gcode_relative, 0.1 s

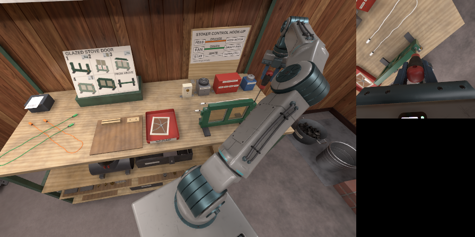R 336 -576 349, -1 1 -100, -83 -56 1, 31. Base. Head -28 50. Camera -8 114 778, 57 -30 -77, -47 -88 0

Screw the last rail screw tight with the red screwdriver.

G91 G1 X-0.5 Y-0.1 Z-0.9 A0.0 B0.0 C0.0 S21.5
